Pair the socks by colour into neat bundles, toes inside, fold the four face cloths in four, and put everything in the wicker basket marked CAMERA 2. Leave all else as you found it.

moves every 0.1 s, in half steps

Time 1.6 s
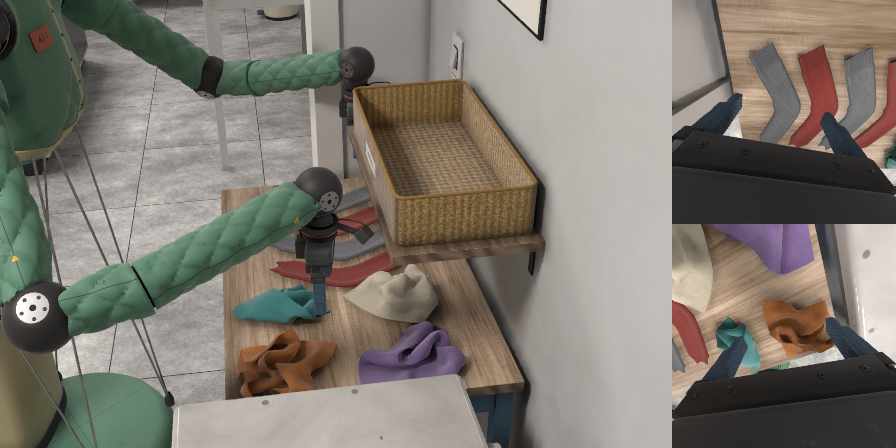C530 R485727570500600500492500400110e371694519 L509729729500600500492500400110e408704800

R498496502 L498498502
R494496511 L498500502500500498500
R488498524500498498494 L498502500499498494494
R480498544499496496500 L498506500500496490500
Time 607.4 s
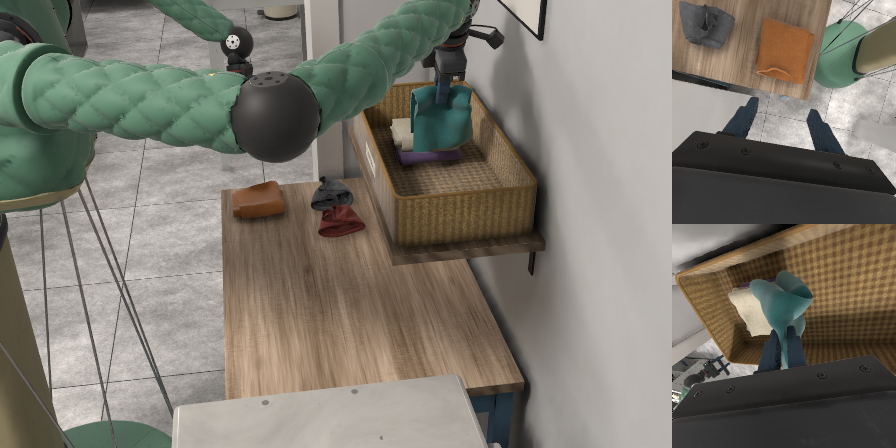C530 R544652620496596529511530405010e471605501 L435727764505591458401500489068e327614822

hold
hold
R498508498
R498520500498500500500
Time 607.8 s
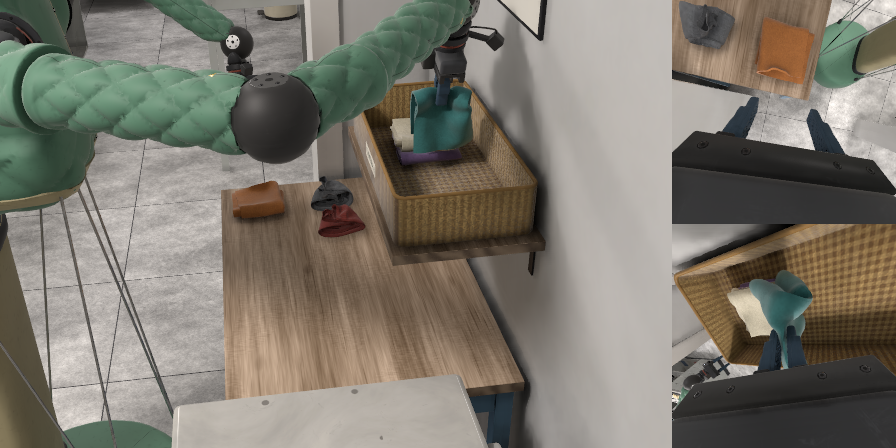C530 R544654620496596529511529405010e471606501 L435727764505591458401500489068e327614822

R498532502
R498538502496500498500
R496536500
R496528498
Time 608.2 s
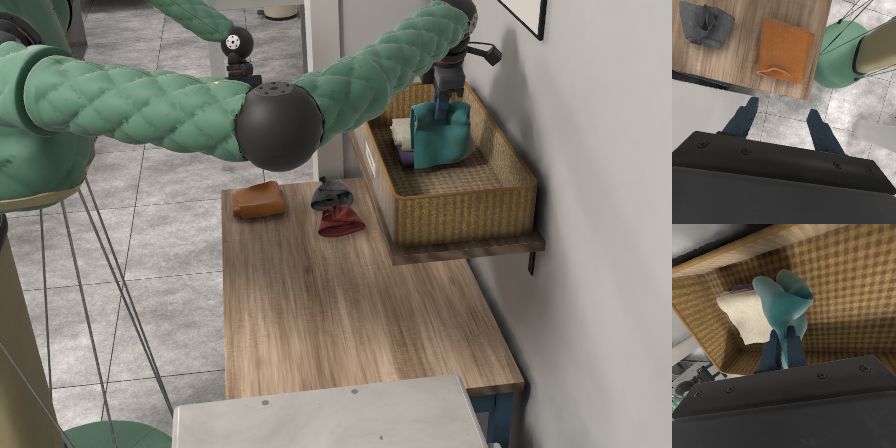C530 R544661621497596528511528405010e471609502 L435727764505591458401500489068e327614822

R498522492
R498516484502502500500e500512500
R500512476504502500500e498512496
R500512472504500500500e496514492
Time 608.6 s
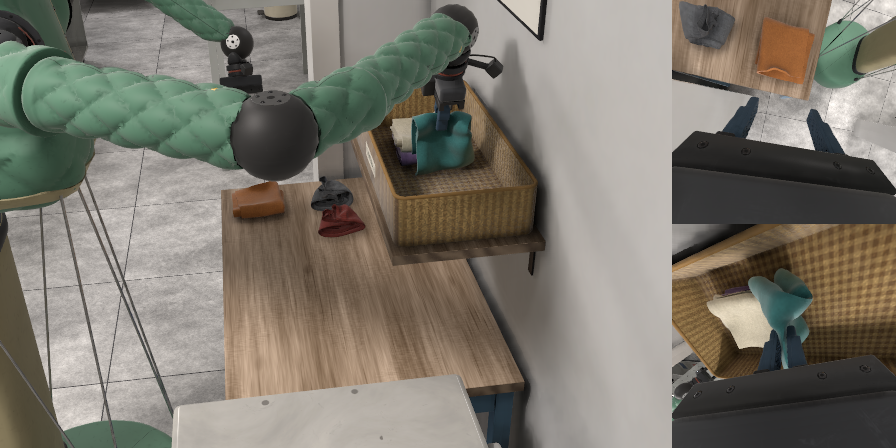C530 R544665617497595530510530405010e470611499 L435727764505591458401500489068e327613822

R500512472506498502500e496516492
R500512470506500502500
R502512468506500500500
R500512470508500500500
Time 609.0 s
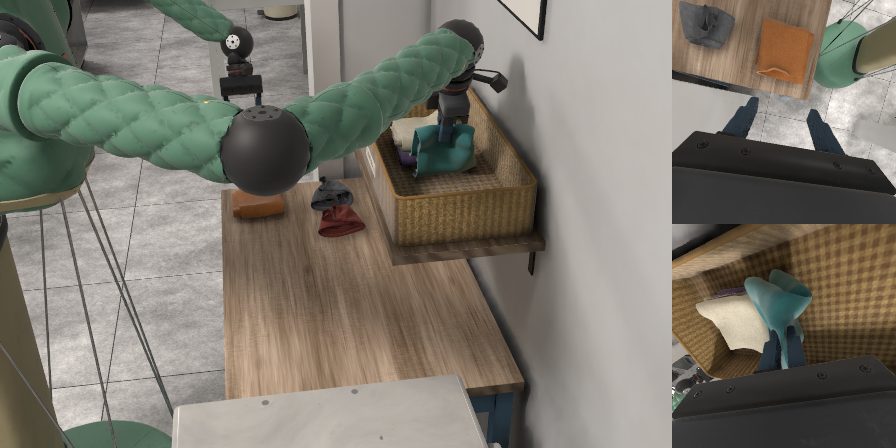C530 R545669612496594534511534407010e467614494 L435727764505591458401500489068e327614822

R500512470508500500500
R500512470508500500500
R500514474510500502500
R502518474510500502500
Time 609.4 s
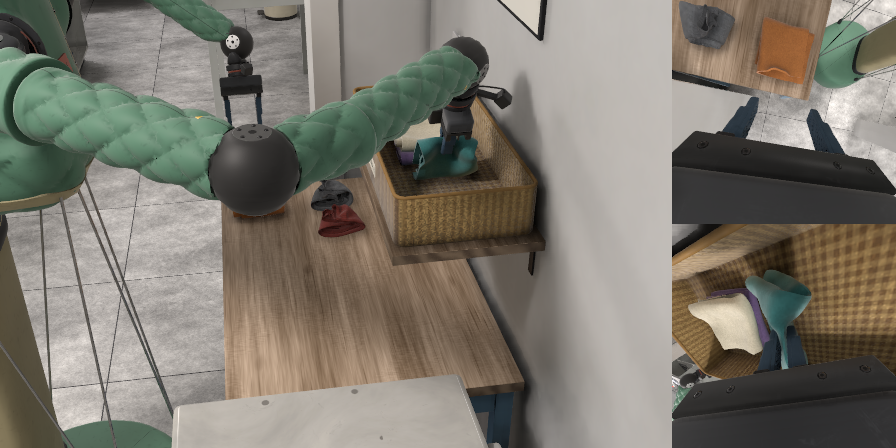C530 R545672606495591540510540409010e464618489 L435727764505591458401500489068e327614822

R502518474508500500500
R500520476508500500500
R500520478508500500500
R500522478508500500500
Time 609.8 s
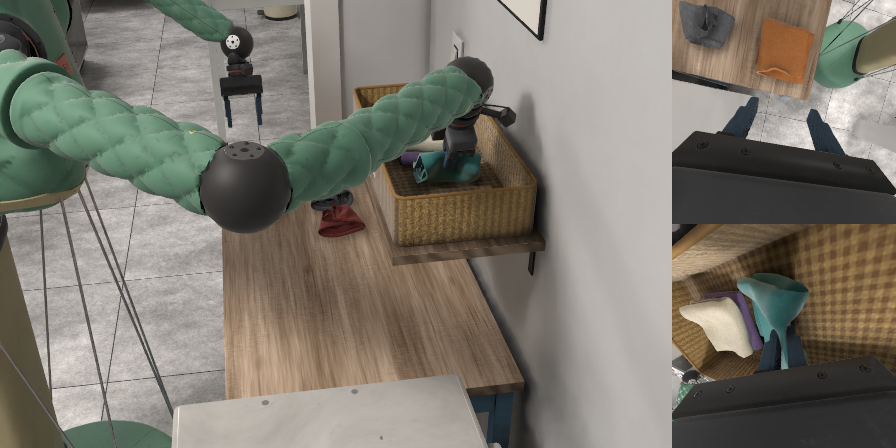C530 R546677602495589545510545411010e461622486 L435727764505591458401500489068e327614822

R500524480508502500500e496520498
R498524482508500502500e498514500
R498522486506500502500e500520504
R500522488506500500500e502524506
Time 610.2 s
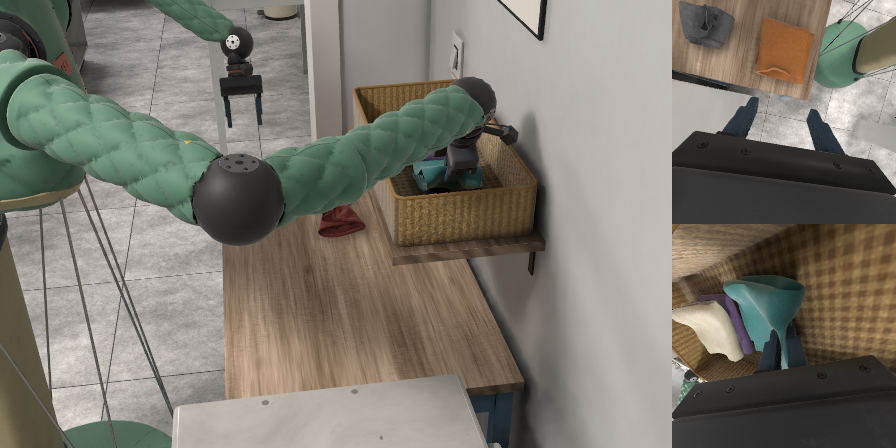C530 R546683599494587549510549413009e458625483 L435727764505591458401500489068e327614822

R500518490
R498518490504500500500
R496512494504500500500
R496508496504500500500
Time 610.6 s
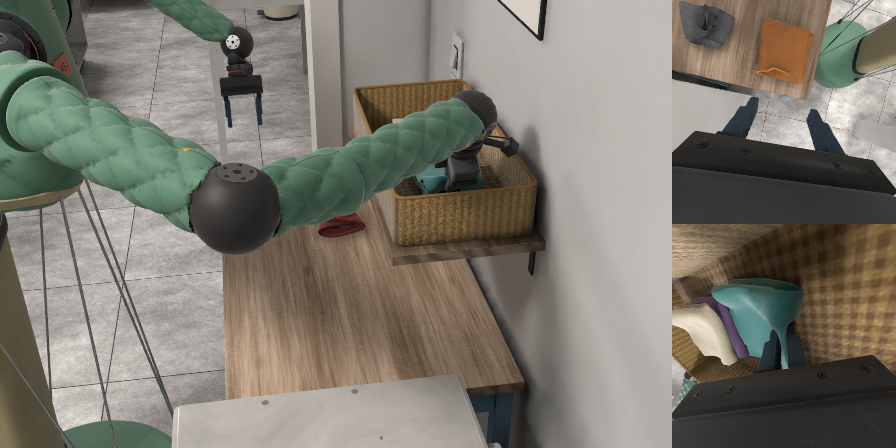C530 R546686597494586551510551415009e457628482 L435727764505591458401500489068e327614822

R498504498
R498500498
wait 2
R498498498500500500505
R498496498498500500510
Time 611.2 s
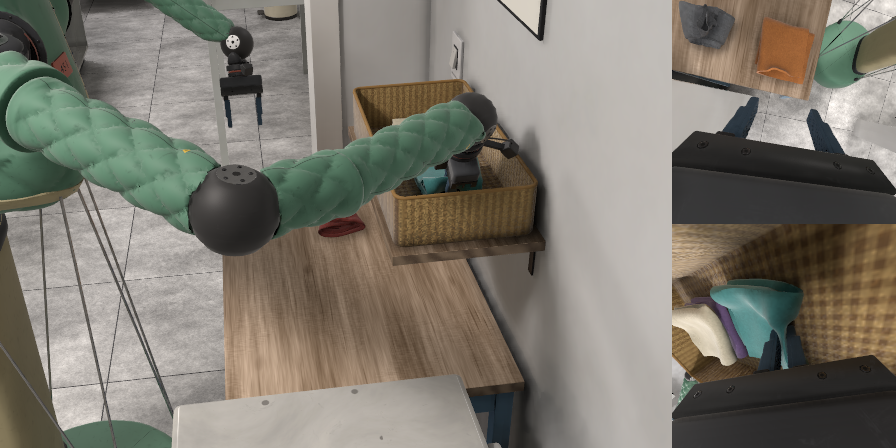C530 R547687597494586551510551415009e457629482 L435727764505591458401500489068e327614822

R498494498496500500504
R498492498496500500504
R498492496496500500500
R498494496494500498518
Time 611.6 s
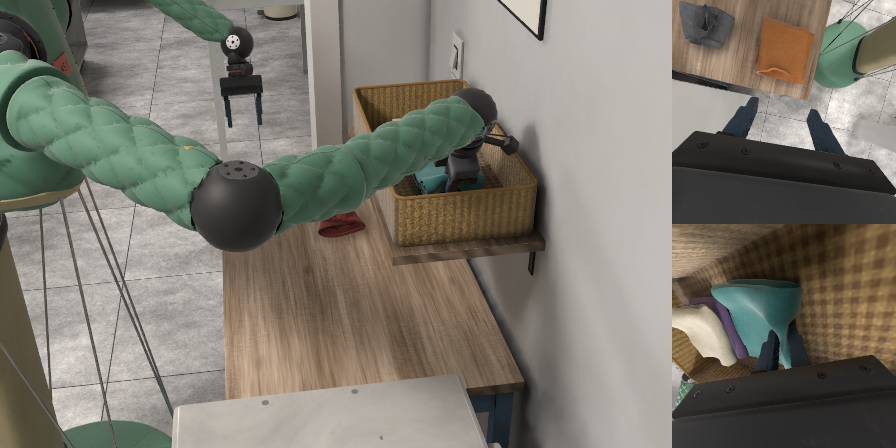C530 R547686597494587548510549413018e458627483 L435727764505591458401500489068e327614822

R498494494492500498500
R496494492490500500509
R498496488490500500500
R500494486488500498510
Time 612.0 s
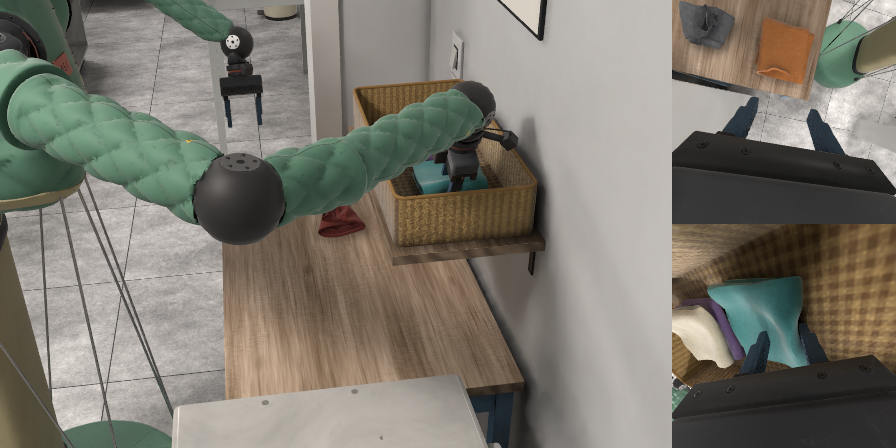C530 R547686596495590542510543410042e459625484 L435727764505591458401500489068e327614822

R500494484486500498500
R498496484486500498509
R498498484488500498500
R500494484488500498505
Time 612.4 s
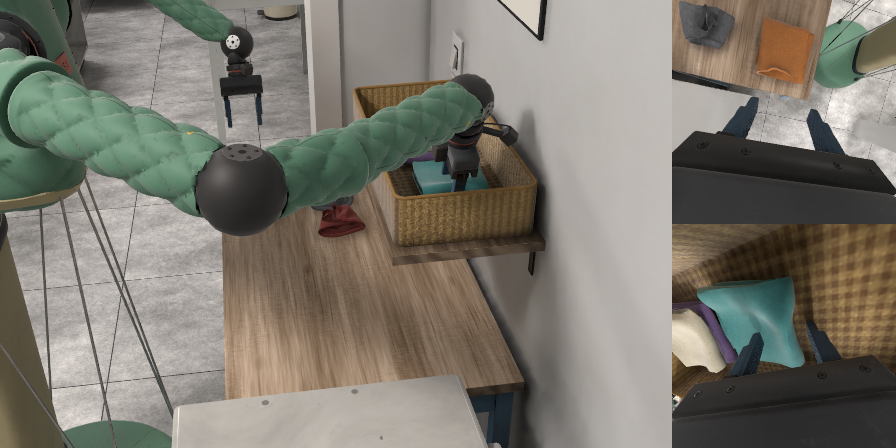C530 R547685593496594533511533406061e460622484 L435727764505591458401500489068e327614822

R500492486488500498500
R498488488490500500500e514486518
R498474490494500500500e512480514
R498458492496500498500
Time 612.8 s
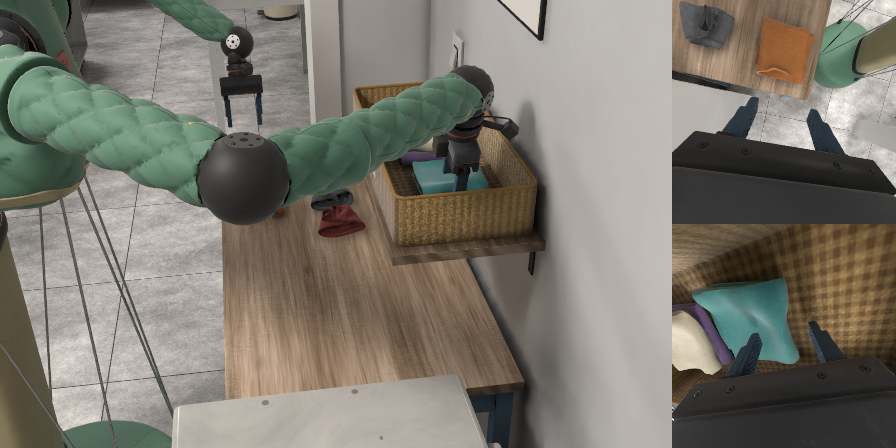C530 R547683591497596527511527404066e460618485 L435727764505591458401500489068e328613822

R494448494496500500500
R494440496496500500500
R490446502
R486446508
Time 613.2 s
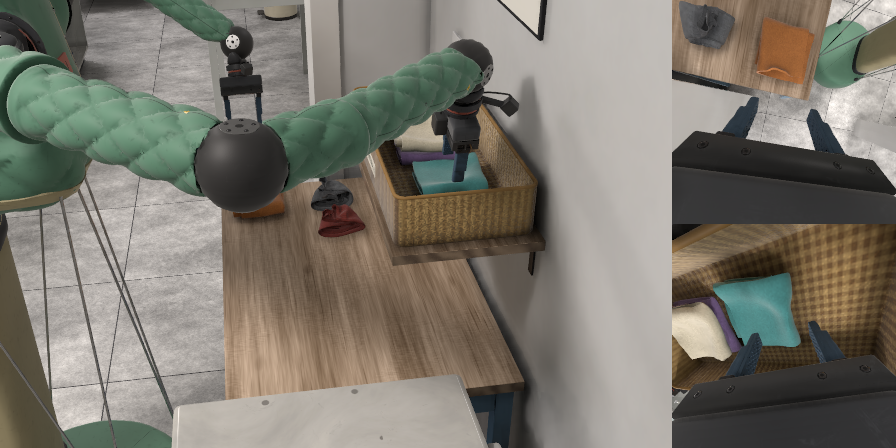C530 R546672591497597524511524404066e460614485 L435727764505591458401500489068e327614822

R482444514e512478516
R478444518e510474514
R478452520
R482464516
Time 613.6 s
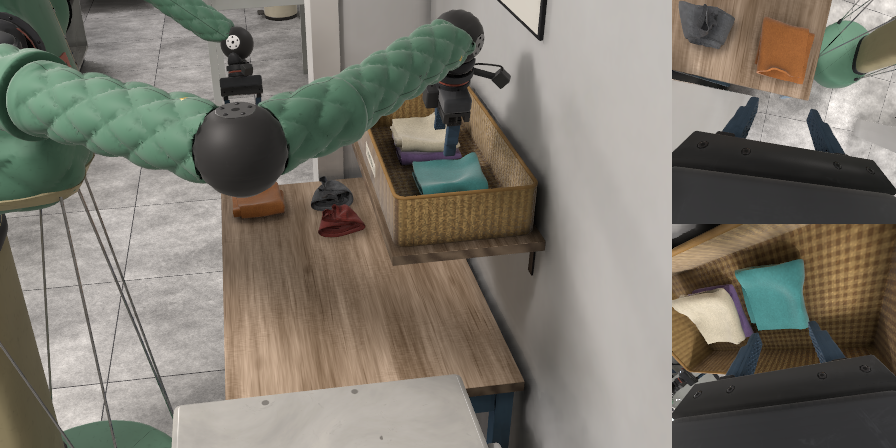C530 R542661595497597524511524404066e460608485 L435727764505591458401500489068e327614822

R490480506
hold
R498498496
hold
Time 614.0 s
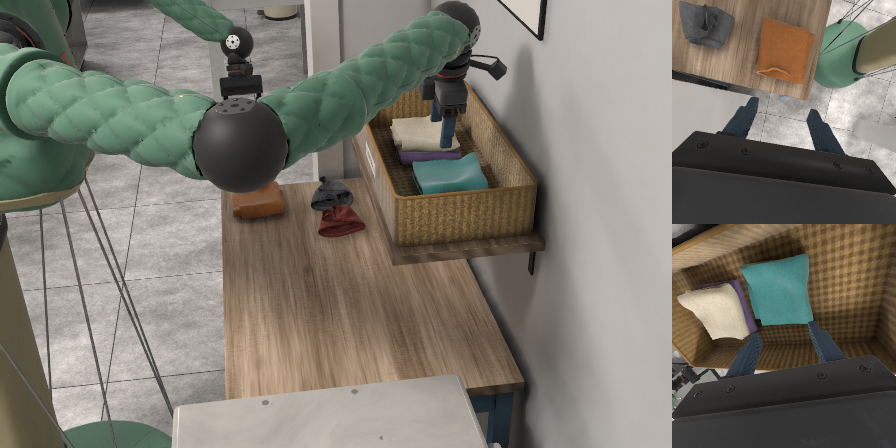C530 R541659596497597524511524404066e461608485 L435727764505591458401500489068e327614822

R494496498500500500497
R484494504
R472490510
R458486518
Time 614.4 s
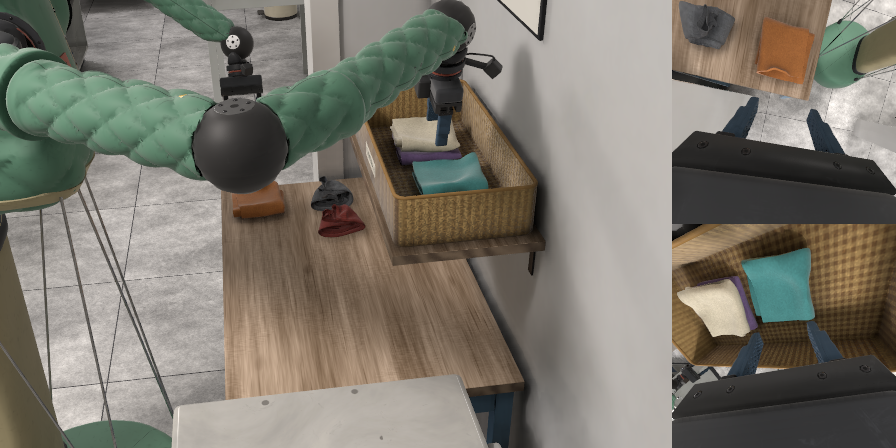C530 R539658597497597524511524404063e460607485 L435727764505591458401500489068e327614822

R446486524
R438488530
R434490532e504492506
R432494534
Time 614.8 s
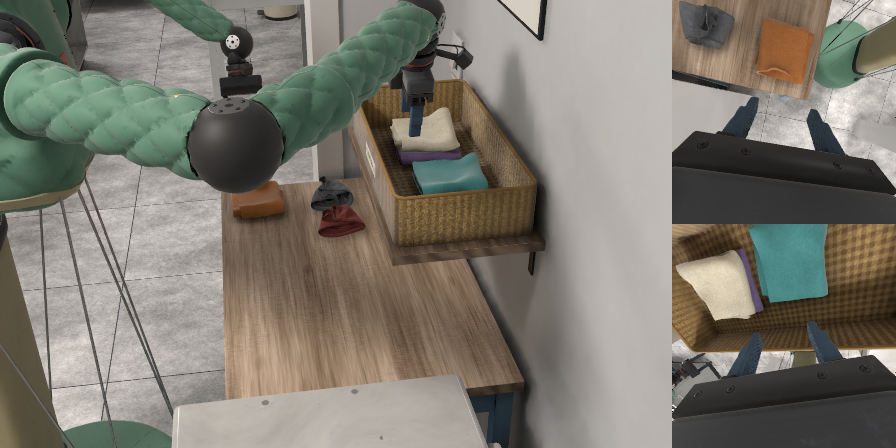C530 R527656604498597524511524404063e459606484 L435727764505591458401500489068e327614822

R430496536
R426500538
R422502538500498500500
R418508540
